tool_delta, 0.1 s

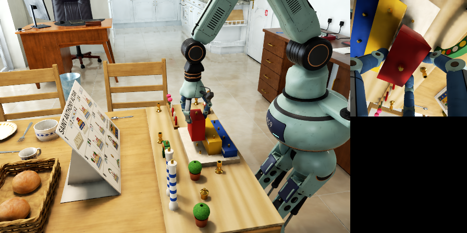R 55 500 938, 0 100 -1, -99 -1 -14, 55, tips 0 -45 147, 27 16 146, -25 16 146. Base. Camera 663, -1 47 88, 100 2 0

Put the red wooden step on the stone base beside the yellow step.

R486495523501499499485t500511499i500494499m501492499 B500500500
